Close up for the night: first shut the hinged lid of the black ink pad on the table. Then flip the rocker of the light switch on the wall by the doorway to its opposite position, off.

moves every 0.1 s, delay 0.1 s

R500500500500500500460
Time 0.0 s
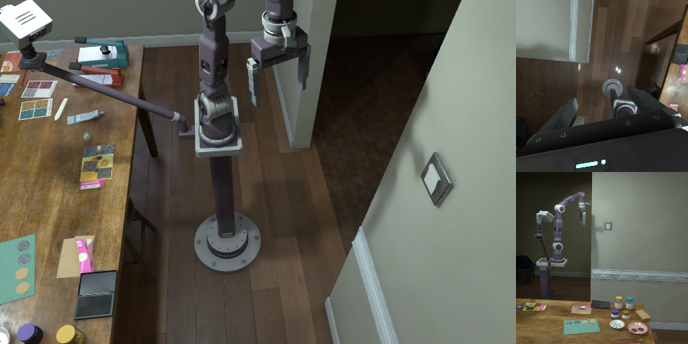C552 R512651429506600498411504454110e473616472

R496503497500503499460
R489508492499508498460
R480514485499514497500
R473519479498519496460
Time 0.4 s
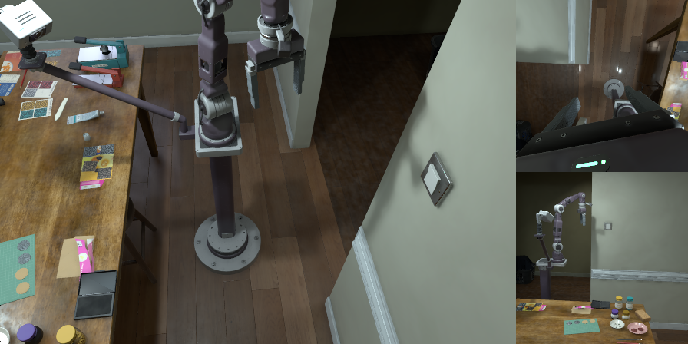C552 R509653427508600497408506460089e472616473

R465526471497524495468
R458531465495528494500
R454535461494531493500
R452536459494531494500
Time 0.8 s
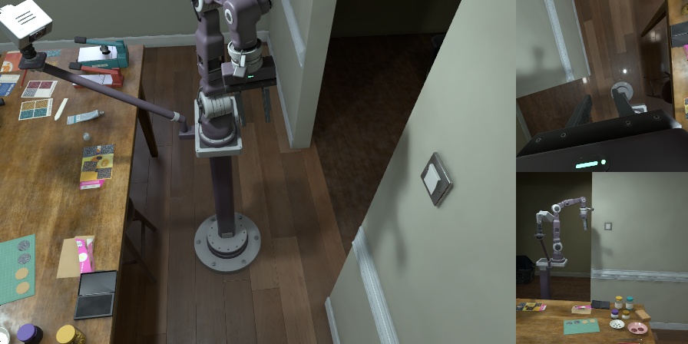C552 R496664416513599490401512491046e468616478

R451538459494531495500
R451538460493531495500
R450540460492532496500
R451541462492531496500
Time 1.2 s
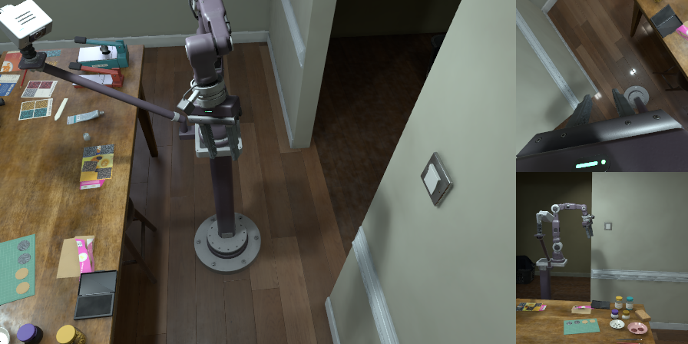C552 R478678400515596477407522530046e467616478

R451543463492531497500
R450545465492532497500
R449546468491533498500
R449548471491533499500
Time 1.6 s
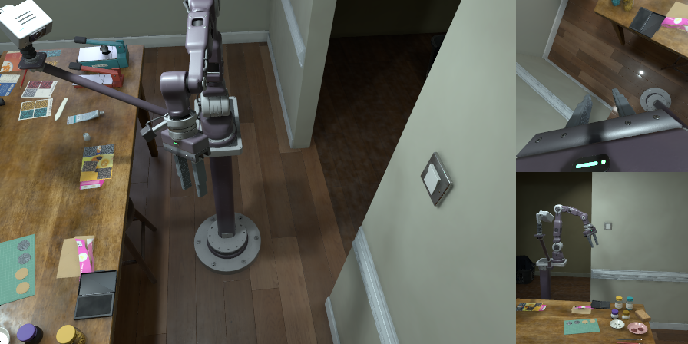C552 R459695387508593464427530562046e467616471

R450549474490533500500
R450552477490534500500
R451553481490534500500
R452554485490535501500
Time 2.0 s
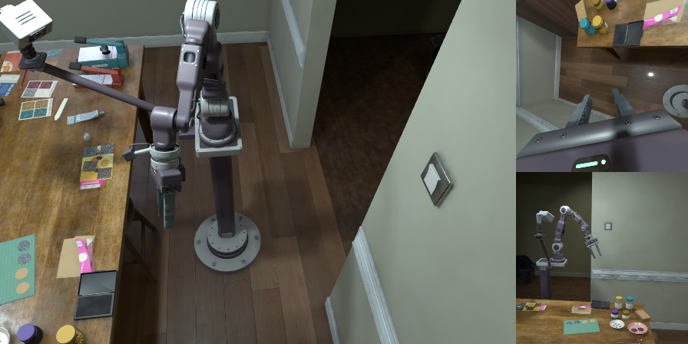C552 R441714377491588453460540582046e467618457

R453556489489535502500
R454557493489535504500
R454558497490536504500e518552425
R456560499490536505500e517563427
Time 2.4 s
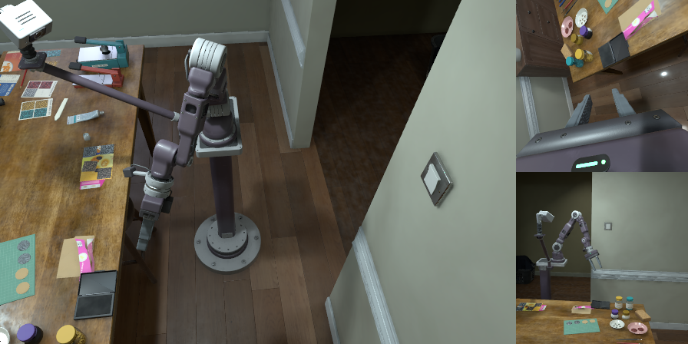C552 R423735373468581451498551586046e471629432

R457562501490537506500e519574431
R460563503491537507500e526586438
R466558504492534507500
R471552504494530507500
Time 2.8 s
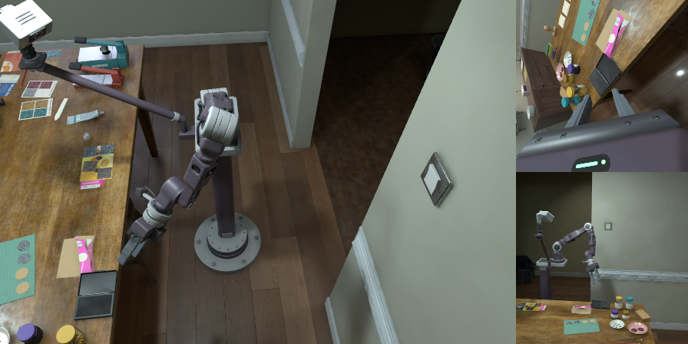C552 R407759374441572464533563571046e478655407

R478543503495524505500
R484535500496519504500
R490526498497514503500
R494517497498509502500
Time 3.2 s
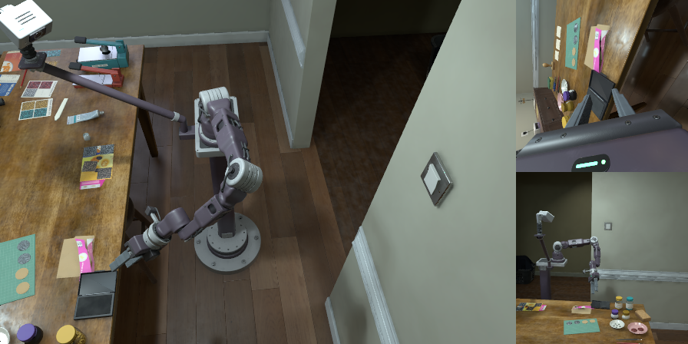C552 R398774375428566479548569554046e491688397

R497509498499505502500
R499504499
hold
hold
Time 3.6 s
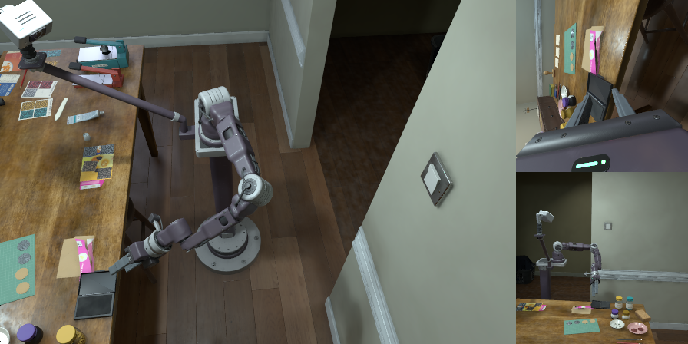C552 R397777374425564483550571550046e499705399

R500501500
R498505500
R496509499
R493514498
R492517498
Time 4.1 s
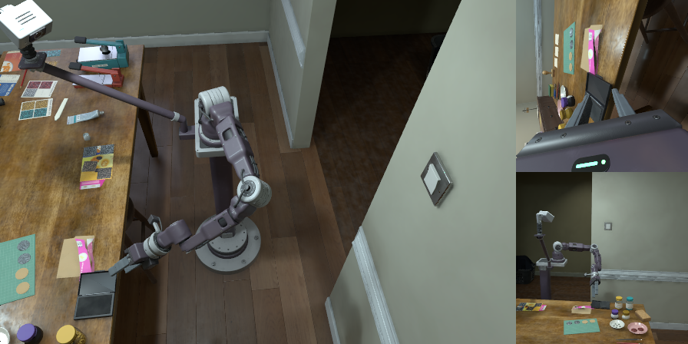C552 R396780374425564483550571550046e498707398

R491519497
R493518497
R494517498
R496516499
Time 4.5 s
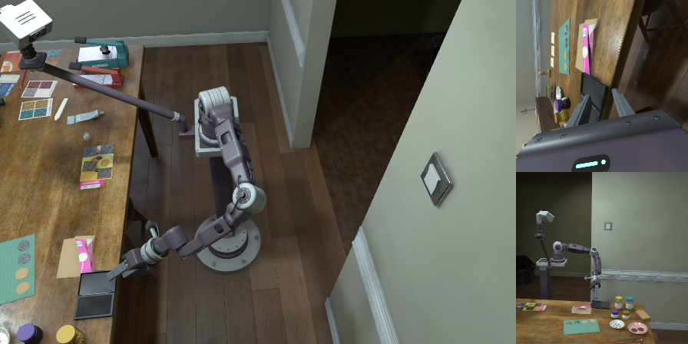C552 R393787373425564484550571550046e495714398

R498514500
R500511500
R502507500
R503503499
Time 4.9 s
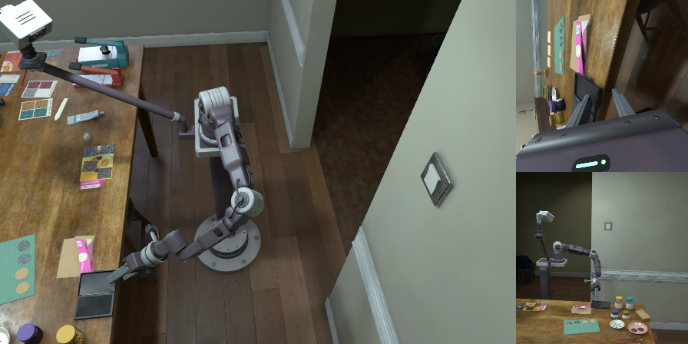C552 R392792373425564483550571550046e494720399

R505501500
R506500501
R506500501
R505500501
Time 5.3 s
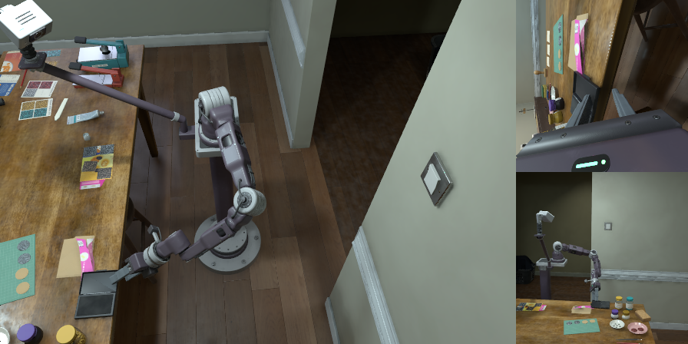C552 R394792373425564483550571550046e495721400

R504500500
hold
R501496497
R499492495
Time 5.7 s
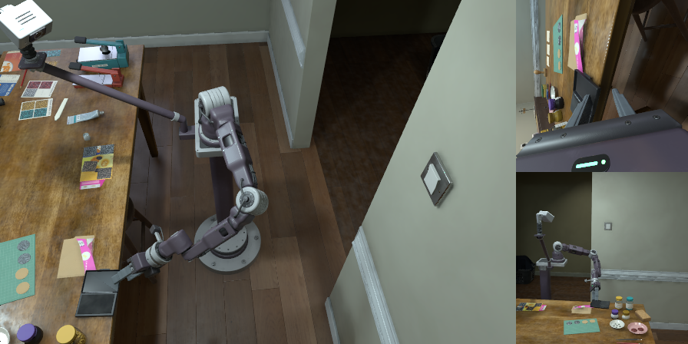C552 R395792373425564483550571550046e497721400

R496489494
R492490496
R492489497502498500500
R495487498505495501500
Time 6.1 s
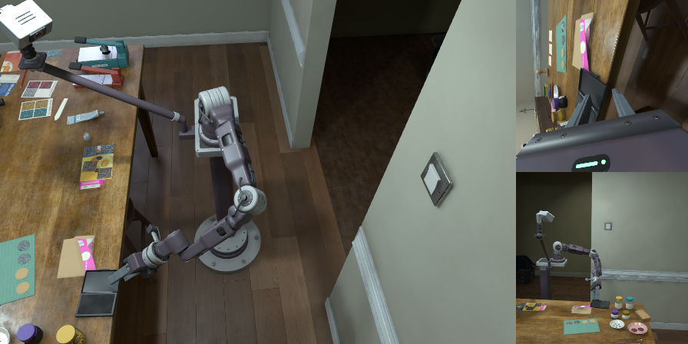C552 R393788371425564483550571550046e496718399

R499485497508491502500
R502485496512488503500
R504483492517482504500
R505483489521478505500
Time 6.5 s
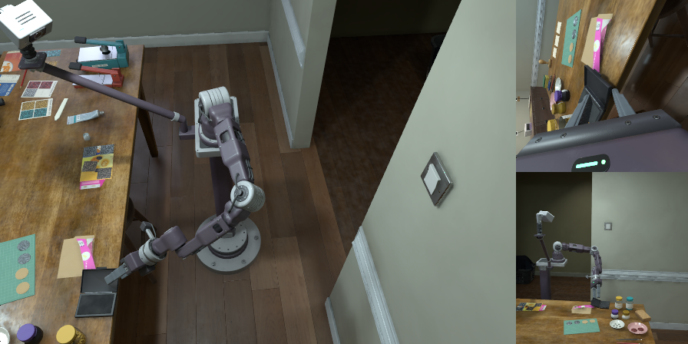C552 R393783370426564482541565564046e494711397

R506485485524475506500
R506488484525474507500
R506491482525473508500
R505495482525473508500
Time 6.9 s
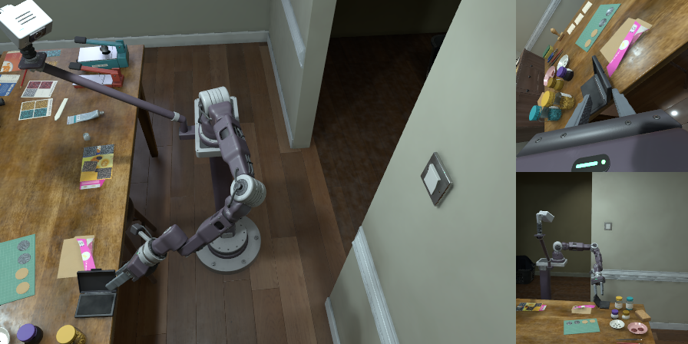C552 R395777364427565478510542590046e494704397

R505499481525473509500
R503501481525473509500
R499506485523474509500
R494510490522476508500
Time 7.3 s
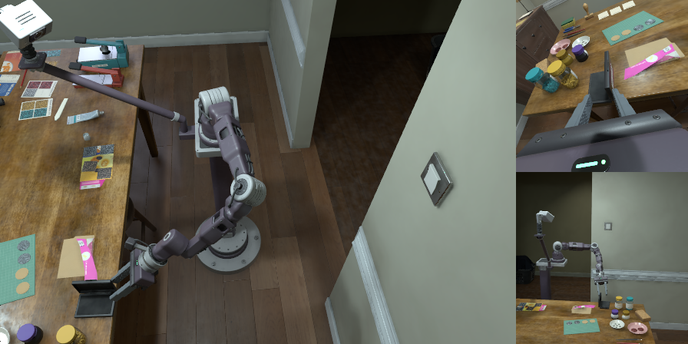C552 R397777357428564474473509596046e494703397

R489513493521478508500
R487513494520479508500
R489511494521477509500
R494508493522476509500
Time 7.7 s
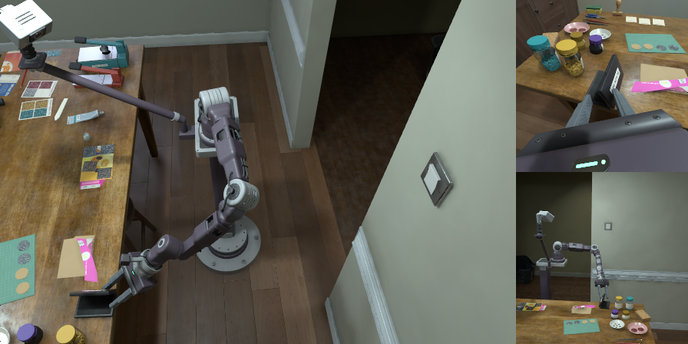C552 R393781355429564471447479582046e490707396

R498505492522476509500
R499505493520479509500
R501504495516483508500
R502503497512487506500e499503500
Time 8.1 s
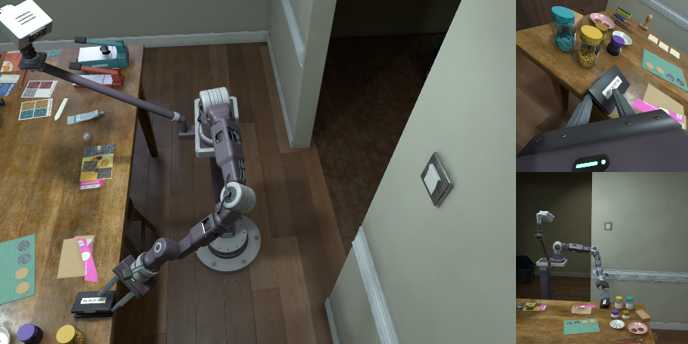C552 R392784352430564468431452554046e488709395

R503498499507492503500e500495499
R504493498503497501460
R510485488498500499460
R513481478495503497460
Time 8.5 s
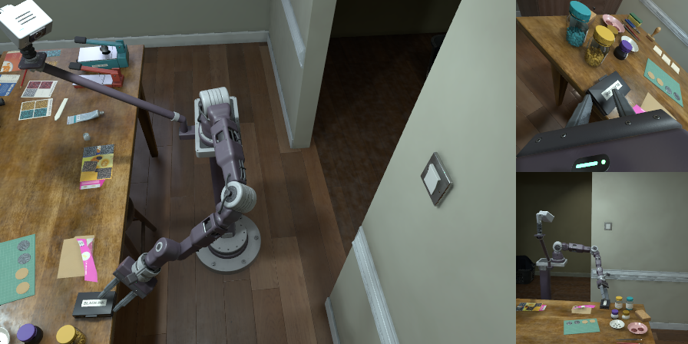C552 R393782351431564467428445543042e488709395

R503480481491505495468
R486484492489506494500
R473491501487506494500
R469499503487506494500
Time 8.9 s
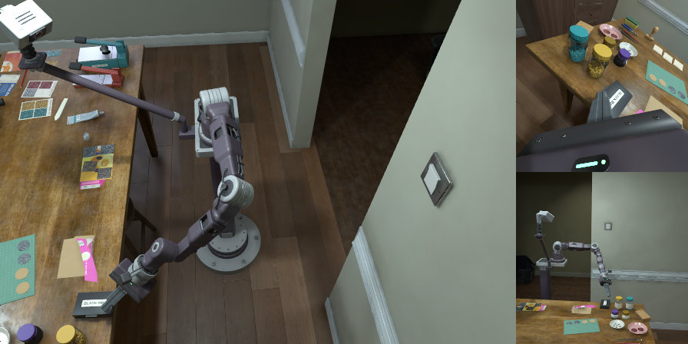C552 R392776345433565464428455553000e486702395

R472508503489506494500
R476513502491505495500
R483516501494503496500
R490516501496502498500
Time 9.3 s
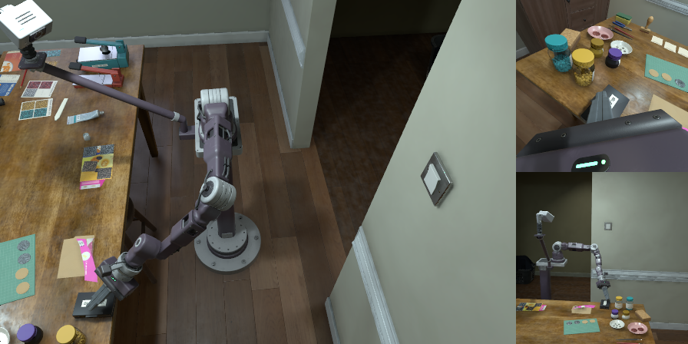C552 R382779346435564460430469564000e475702393

R495515500
R498514500
R499509500
hold
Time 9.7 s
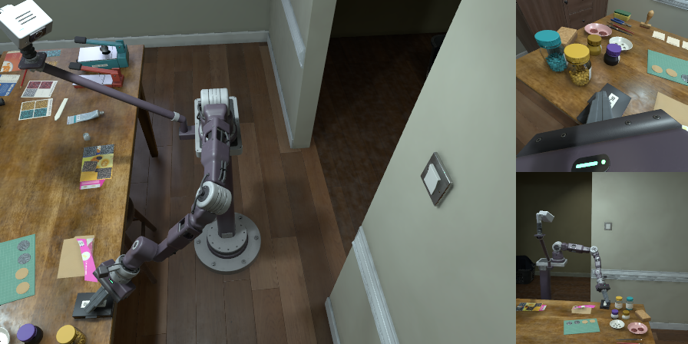C552 R380783346435564458430471565000e472707393

R501507502501500499500
hold
hold
R502499501501497499500
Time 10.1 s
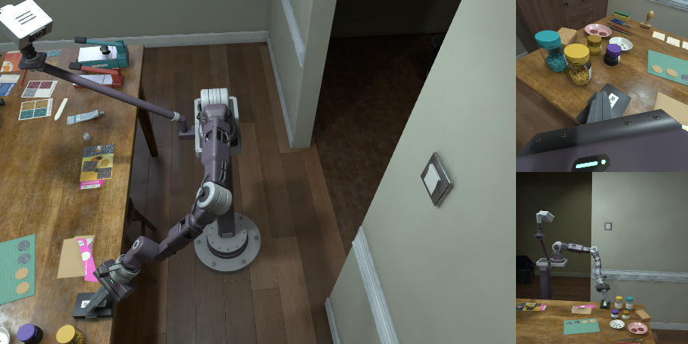C552 R380783346435563458430472566000e472707393

R504489501501493499500
R509474499501488499500
R516461496501483499500e489442502
R528450494501477499500
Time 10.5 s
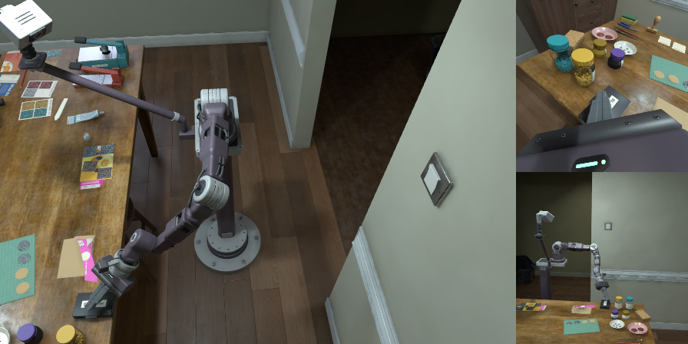C552 R382777346440564452423472558000e471700392

R540444492501472499500e494427513
R550443492502469498500e498428519
R555445493502469497500
R559448494502470496500
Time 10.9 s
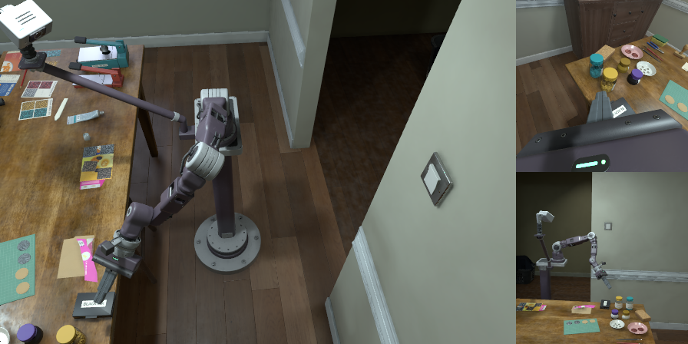C552 R397756343461566435408472527000e469674396

R562451495502472496500
R564454497502473495500
R566455499502474495500
R566457501501475494500
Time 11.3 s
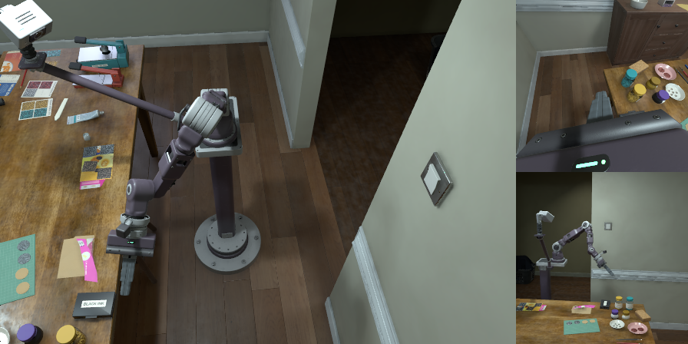C552 R421738342489569428403476492000e469651409

R568458503501476494500
R568460505501477494500
R569461506501478494500
R570462508501479494500
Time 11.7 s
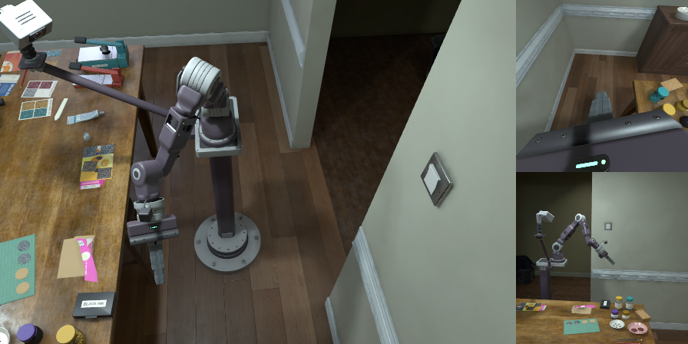C552 R446722343515570430409483463000e468635423

R569463509501480494500
R571463511501481494500
R570464512501482493500
R570466513500483493500
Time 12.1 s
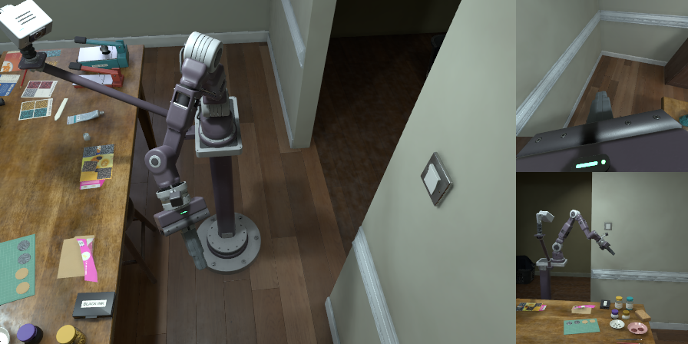C552 R472708347537569437420490441000e469627435

R570466514500483493500
R570467515500484494500
R569468516499485494500
R570468517499486494500
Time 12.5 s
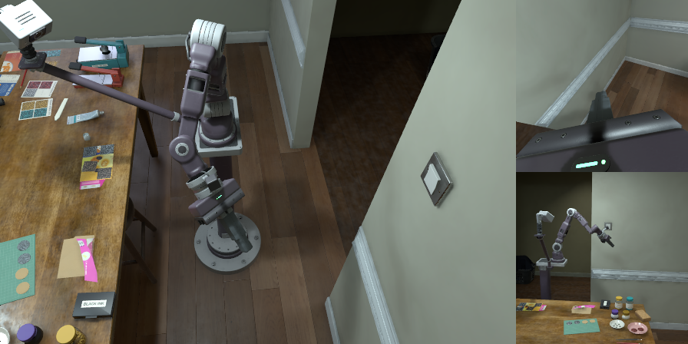C552 R498696353554565447433496426000e471623443

R570469518499486494500
R569470519499487495500
R569471519499487495500
R570471519498487495500
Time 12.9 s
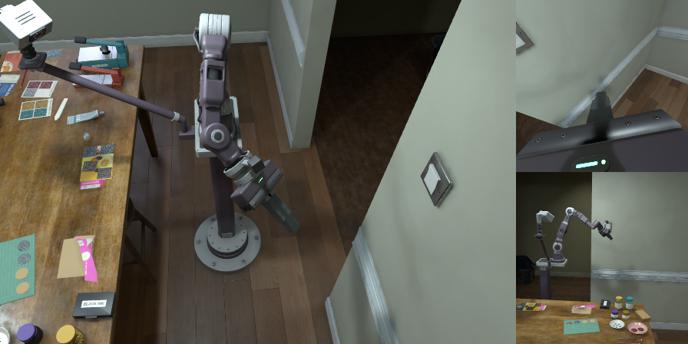C552 R524684360566561457446498416000e475622447

R569473519498488495500
R570474520498488495500
R569474520499488495500
R561477517499489496500
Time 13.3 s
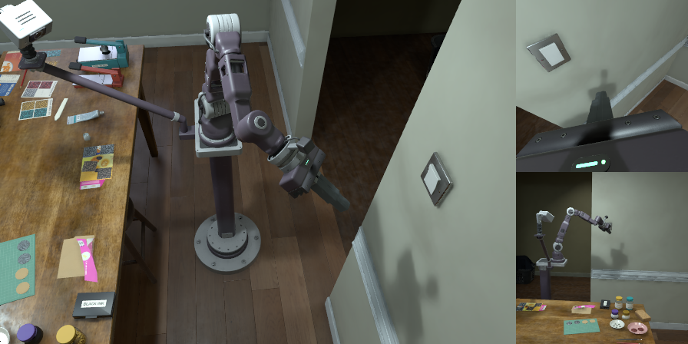C552 R551674367576556467461499408000e479622448

R554481515499490497500
R543486511499492498500
R534489508500493498500
R523492504500495498500
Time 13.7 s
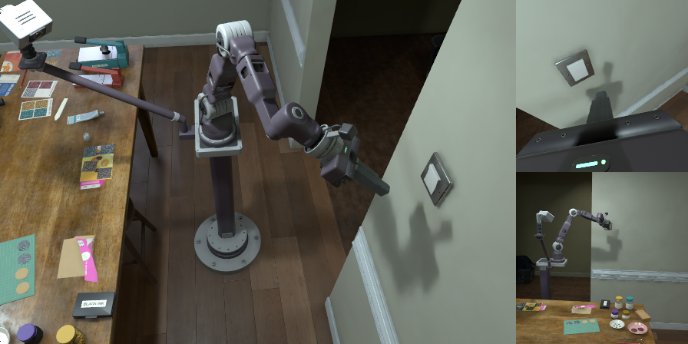C552 R570668373581554476472500404000e486624445

R515495502
R507497501
hold
hold
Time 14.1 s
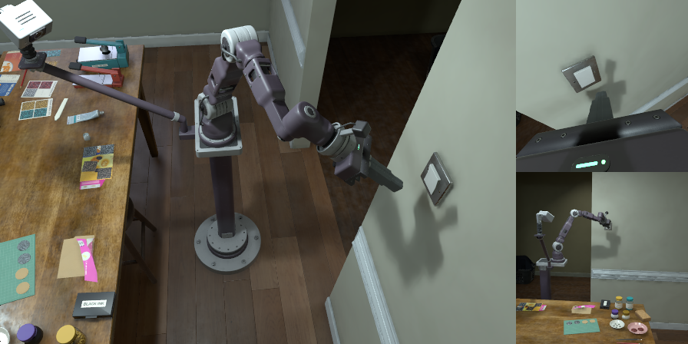C552 R575666374582553479475500403000e489626443

hold
R505499500
R510498500
R517496501
R519495501
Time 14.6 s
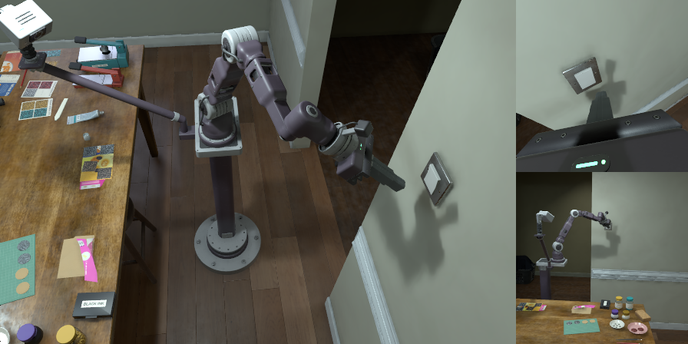C552 R577665374582553479475500403000e489626442

R521495501
R521495501
R519496501
R516496501
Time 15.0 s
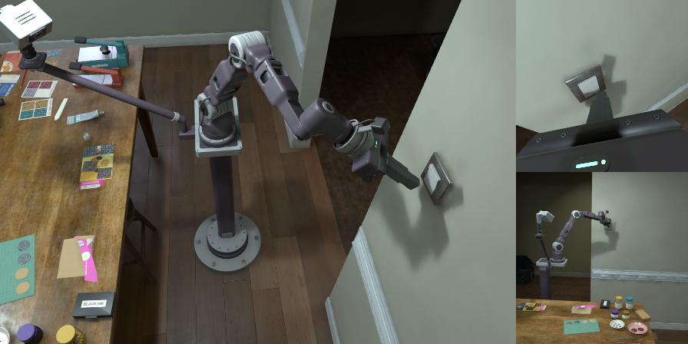C552 R584664374582553479475500403000e494629441

R513497501
R511498501
R511499501
R510500501
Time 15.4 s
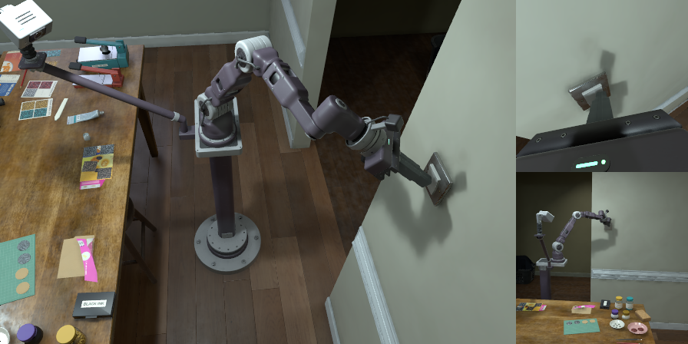C552 R590662375582553479475500403000e497631440

R508500501
hold
R501500499500500500510
R500501499500500500505
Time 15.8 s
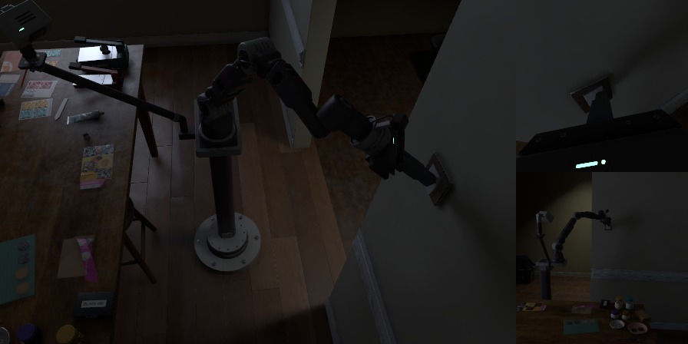C552 R592662375582553479475500403000e498631439

hold
hold
hold
R499500500
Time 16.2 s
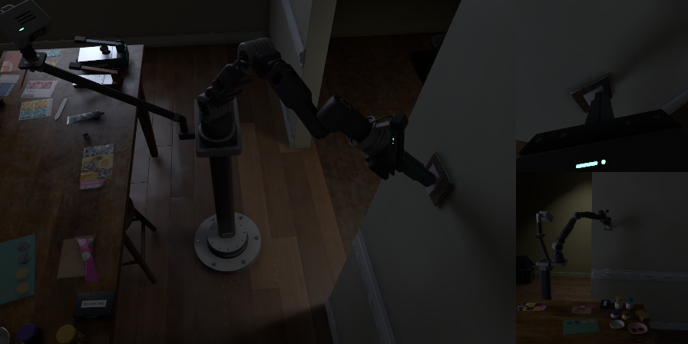C552 R592662375582553479476500403000e498631439

R493500500
R486499501500500500540
R475496501500500500540
R466494502500500500540
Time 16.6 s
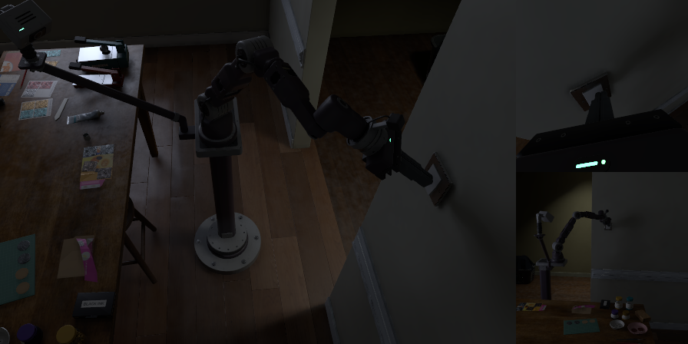C552 R589662375582553479476500403000e497630440

R457491502500500500540
R454489503500500500540
R456488503500500501540
R462489502500500501540
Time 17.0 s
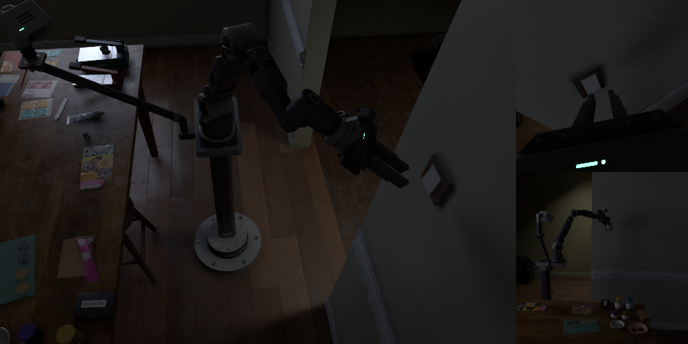C552 R575659376583552479476500403039e487625445

R472492501500500501540
R482495501501500500536
R491498501
hold
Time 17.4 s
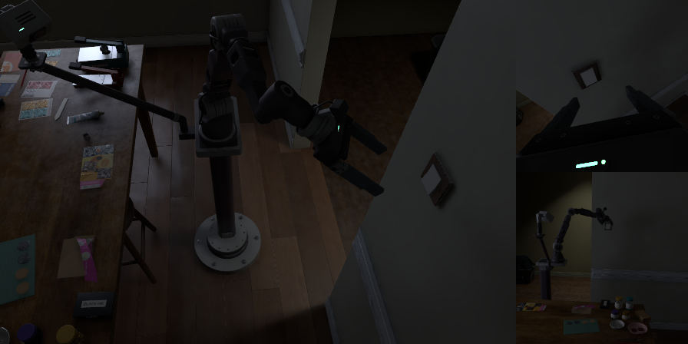C552 R563655377582553479475500403110e482622449

hold
R500500500
hold
hold
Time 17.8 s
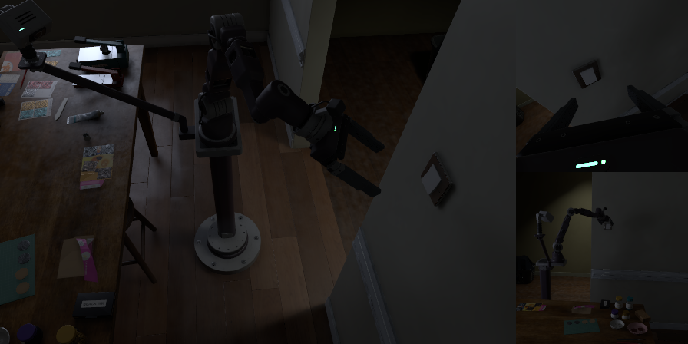C552 R562655377582553479475500403110e481622449

hold
hold
hold
hold
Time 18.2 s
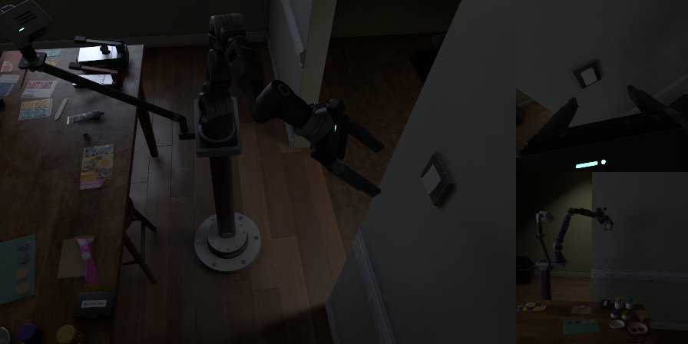C552 R562655377582553479475500403110e481622449

done
